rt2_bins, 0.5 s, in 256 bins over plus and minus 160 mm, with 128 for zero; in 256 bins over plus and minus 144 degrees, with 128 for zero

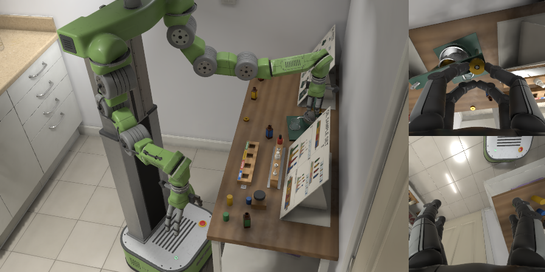R 413 -319 172, 0 0 -100, 0 100 0, 126, tips 18 -74 147, 18 74 147, -18 74 147, -18 -74 147. L 578 467 176, 0 0 -100, 14 -99 0, 22, tips 19 19 146, 18 -19 146, -18 -6 142, -18 7 142. Base. Camera 1034 -1022 1350, -44 61 -66, 84 54 -6

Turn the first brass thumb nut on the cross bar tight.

0 128 128 128 128 128 128 0 128 128 128 128 128 128 128 128 128 128 128 128 128 128 128 128 128 126 239 128 133 130 128 121 131 128 126 129 128 130 129 128 128 128
